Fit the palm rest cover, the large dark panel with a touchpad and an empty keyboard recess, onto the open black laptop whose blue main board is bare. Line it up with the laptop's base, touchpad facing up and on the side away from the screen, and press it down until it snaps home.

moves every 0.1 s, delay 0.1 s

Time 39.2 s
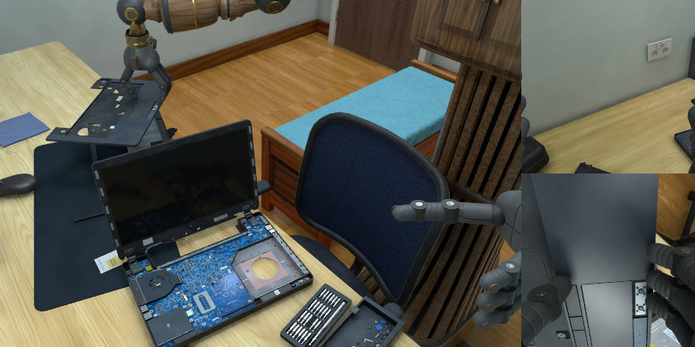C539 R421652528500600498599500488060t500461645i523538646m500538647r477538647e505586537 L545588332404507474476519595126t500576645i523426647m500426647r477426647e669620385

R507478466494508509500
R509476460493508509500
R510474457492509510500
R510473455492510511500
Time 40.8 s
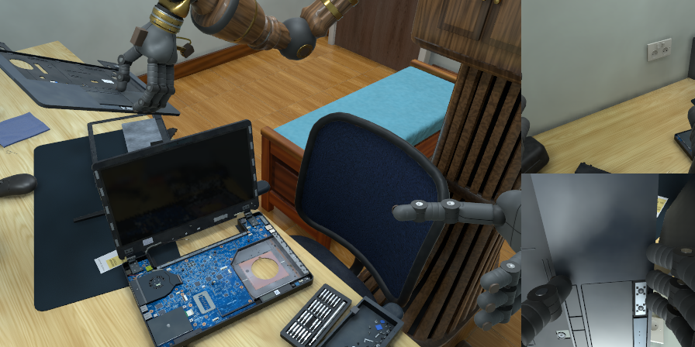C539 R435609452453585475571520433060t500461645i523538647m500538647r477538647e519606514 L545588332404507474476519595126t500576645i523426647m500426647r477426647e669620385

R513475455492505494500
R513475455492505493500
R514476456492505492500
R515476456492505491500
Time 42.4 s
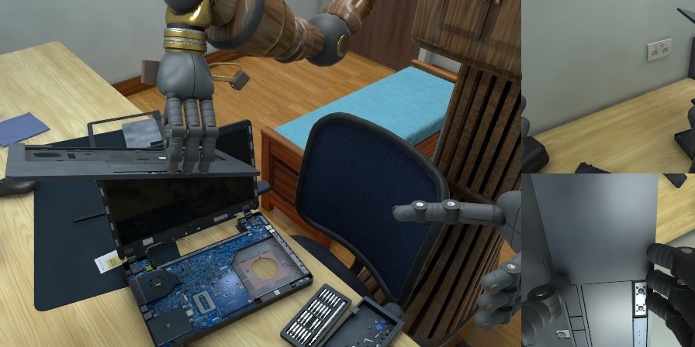C539 R469600384492589455545463419060t500461645i523538646m500538647r477538647e529586463 L545588332404507474476519595126t500576645i523426647m500426647r477426647e669620385

R524541503504497496500
R523540503504498496500
R523540503504498496500
R523541504504497496500
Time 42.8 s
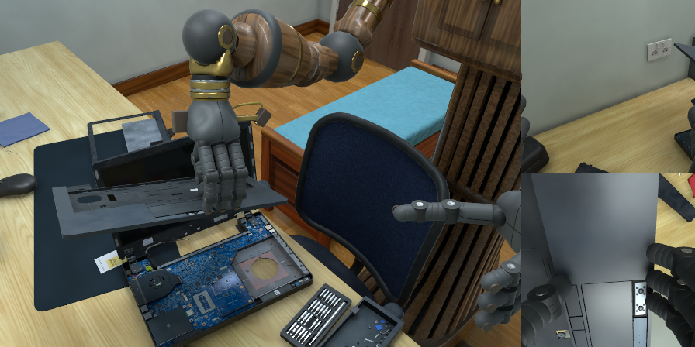C539 R481621386501592461545465418060t500461645i523538646m500538647r477538647e538597464 L545588332404507474476519595126t500576645i523426647m500426647r477426647e669620385

R522541504504497497500
R522540503504498497500
R523540503504498496500
R522540504504498496500
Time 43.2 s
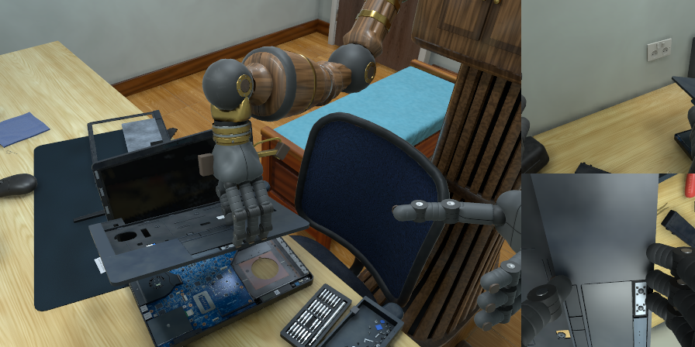C539 R490637387507594466546467418060t500461645i523538646m500538647r477538647e544602465 L545588332404507474476519595126t500576645i523426647m500426647r477426647e669620385

R520539504505498497500
R516537504505498499500
R510534503505499501500
R506531503506500502500
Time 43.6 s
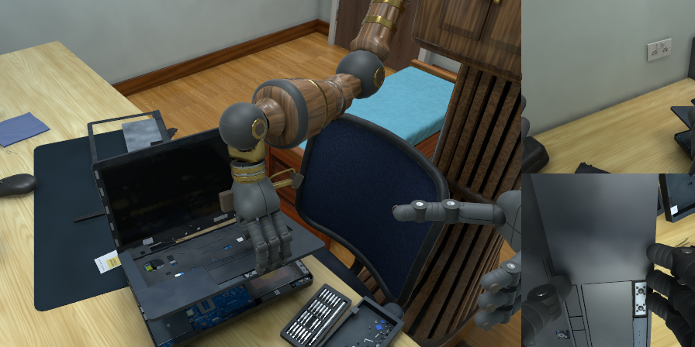C539 R498655388512596474548471417060t500461645i523538646m500538647r477538647e549606466 L545588332404507474476519595126t500576645i523426647m500426647r477426647e669620385

R502527503506500503500
R500521502505500503500
R500515502503500502500
R500507501502500502500
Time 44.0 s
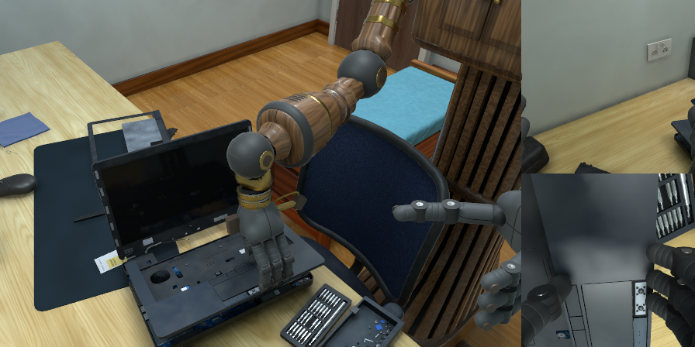C539 R499667390509598482548480415060t500461645i523538646m500538647r477538647e550605465 L545588332404507474476519595126t500576645i523426647m500426647r477426647e669620385

hold
R500498500
hold
R500500501
R500502501
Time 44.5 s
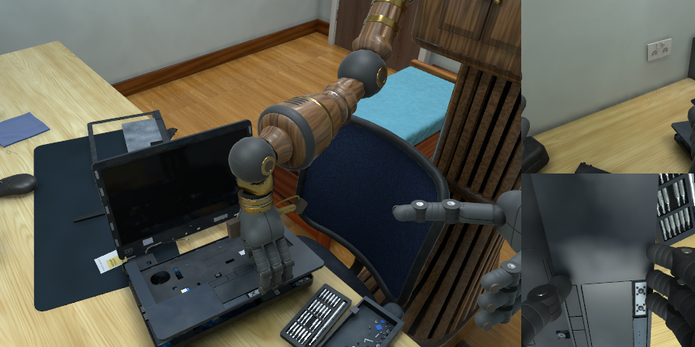C539 R499668390508598483548481415060t500461645i523538646m500538647r477538647e550605465 L545588332404507474476519595126t500576645i523426647m500426647r477426647e669620385

R500504500502500501500
R499506500503500502500
R499508500504500503500
R499511500505500504500
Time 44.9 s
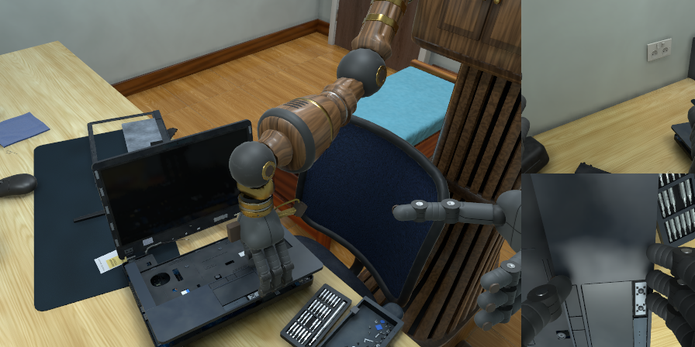C539 R498670390507599485549484414060t500461645i523538646m500538647r477538647e549604464 L545588332404507474476519595126t500576645i523426647m500426647r477426647e669620385

R498512500505501504500
R498510500505501503500
R499508500504500502500
R499506500503500502500
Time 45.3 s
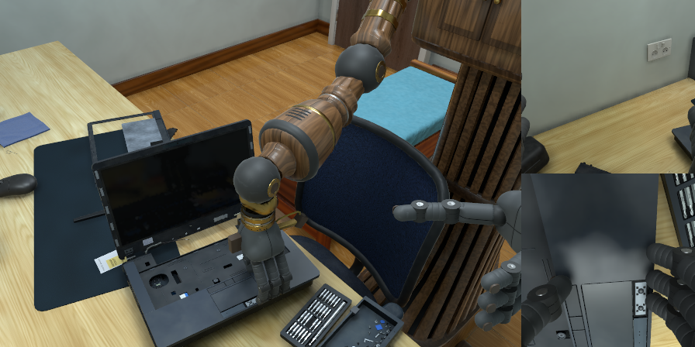C539 R497676390502600494548494413060t500461645i523538646m500538647r477538647e546598460 L545588332404507474476519595126t500576645i523426647m500426647r477426647e669620385

R500505501502500502500
hold
hold
R500499500
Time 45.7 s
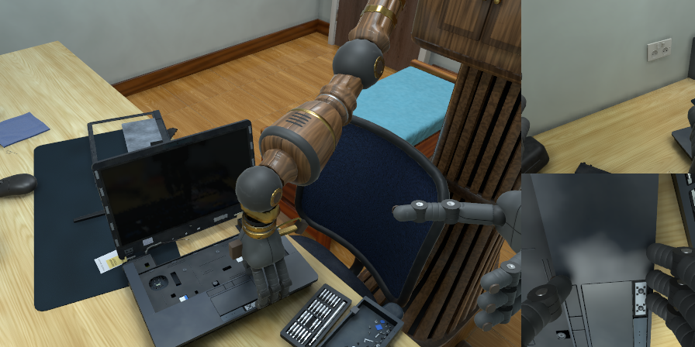C539 R497678390501600496549497413060t500461645i523538646m500538647r477538647e546597459 L545588332404507474476519595126t500576645i523426647m500426647r477426647e669620385

hold
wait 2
R500500500501500501500
R500501500
R500501500
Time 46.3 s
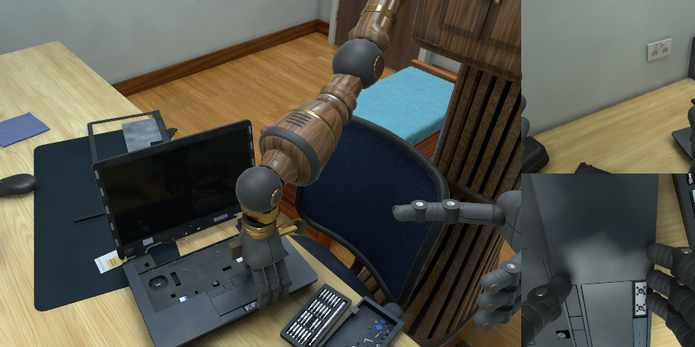C539 R497678390500600497549497413060t500461645i523538646m500538647r477538647e545596459 L545588332404507474476519595126t500576645i523426647m500426647r477426647e669620385

R499502500
R499502500
R500501500
R500502500
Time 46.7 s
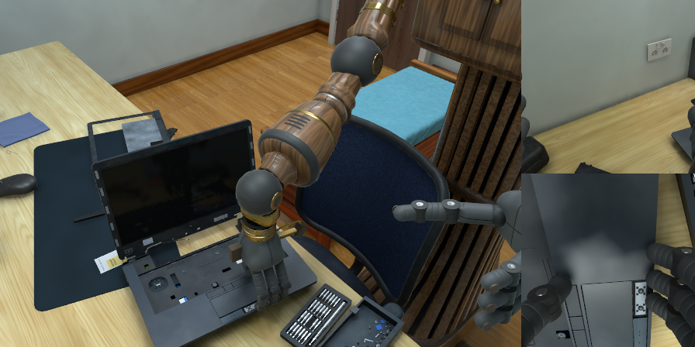C539 R497680390500600497549498413060t500461645i523538646m500538647r477538647e544595458 L545588332404507474476519595126t500576645i523426647m500426647r477426647e669620385

R500502500
R500502501
hold
R499501502
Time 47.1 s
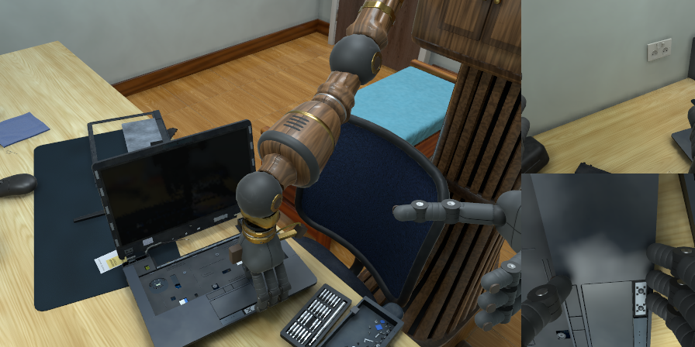C539 R497681390500600497549498413060t500461645i523538646m500538647r477538647e544594458 L545588332404507474476519595126t500576645i523426647m500426647r477426647e669620385

R499501503
R500499500
R501500499
hold
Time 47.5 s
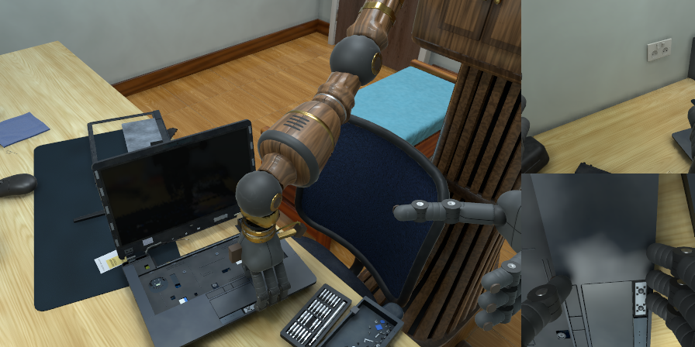C539 R497681390500600498549498413060t500461645i523538647m500538647r477538647e544594458 L545588332404507474476519595126t500576645i523426647m500426647r477426647e669620385

hold
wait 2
R499501502
R498501504
R498501504
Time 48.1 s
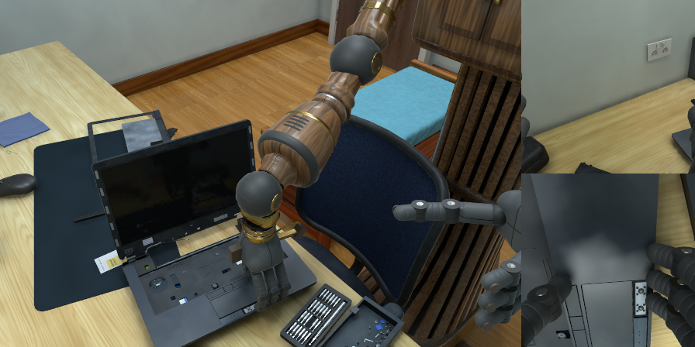C539 R497681391500600497549498413060t500461645i523538647m500538647r477538647e544595458 L545588332404507474476519595126t500576645i523426647m500426647r477426647e669620385

R498501504
hold
hold
hold
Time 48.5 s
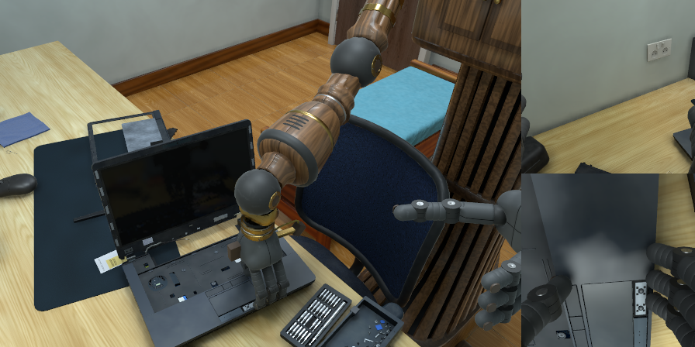C539 R496681392500600497549498413060t500461645i523538647m500538647r477538647e544596459 L545588332404507474476519595126t500576645i523426647m500426647r477426647e669620385

R499501502
R498501503
R498501503
R498501503
R498501503
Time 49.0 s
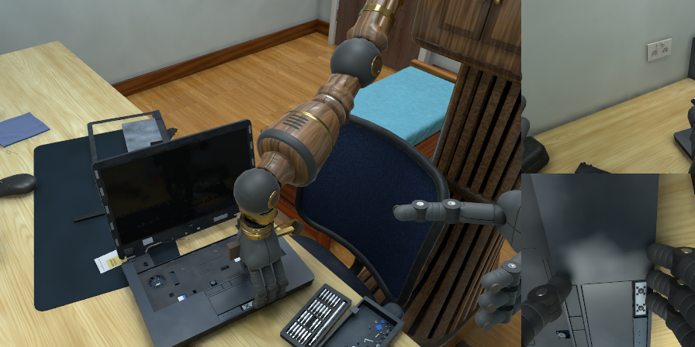C539 R496681393500600497549498413060t500461645i523538647m500538647r477538647e545597460 L545588332404507474476519595126t500576645i523426647m500426647r477426647e669620385

R499501503
hold
hold
R500501501
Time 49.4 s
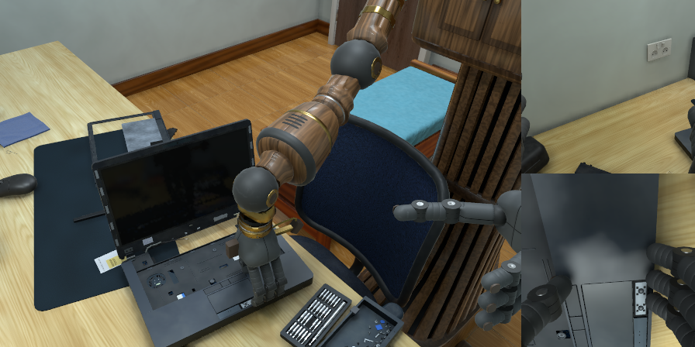C539 R495681393500600497549498413060t500461645i523538647m500538647r477538647e545598460 L545588332404507474476519595126t500576645i523426647m500426647r477426647e669620385

hold
R500499500
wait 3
R500499500
hold
hold
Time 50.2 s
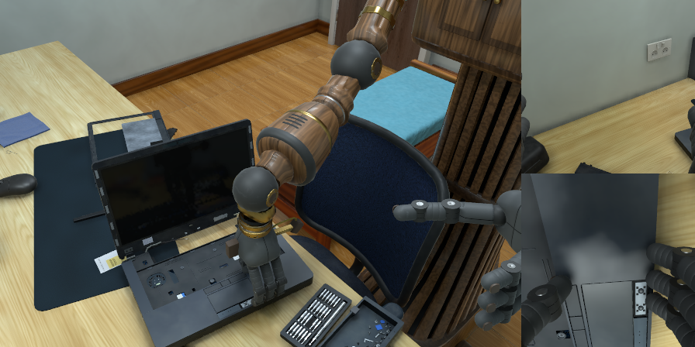C539 R495681393500600497549498413060t500461645i523538647m500538647r477538647e545598461 L545588332404507474476519595126t500576645i523426647m500426647r477426647e669620385

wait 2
Rt500525494i500487498m500487498r500487498
Rt500510499i500497500m500497500r500497500
Rt500495500i500506500m500506500r500506500
Rt500490500i500509500m500509500r500509500
Rt500487500i500510500m500510500r500510500
Rt500490500i500506500m500506500r500506500
Rt500495500
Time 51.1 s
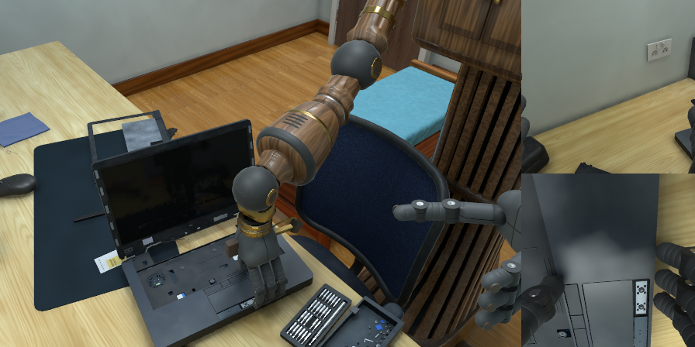C539 R495680393500600497549498413076t500453645i523547647m500547647r477547647e545598461 L545588332404507474476519595126t500576645i523426647m500426647r477426647e669620385

Rt500499500
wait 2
R500498500
R500495501
R500493501
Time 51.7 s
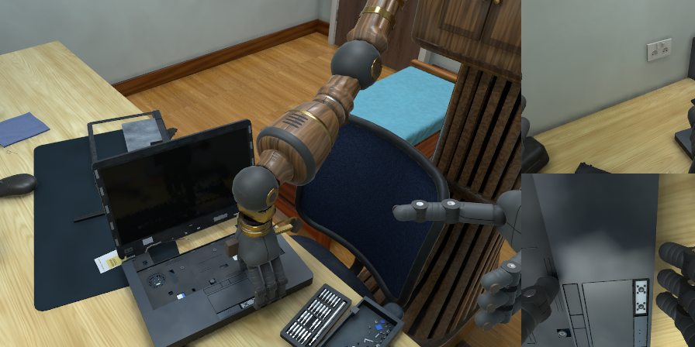C539 R495680393500600497549498413079t500451645i523548647m500548647r477548647e546599461 L545588332404507474476519595126t500576645i523426647m500426647r477426647e669620385

R500492500
R501494500
hold
R500499501
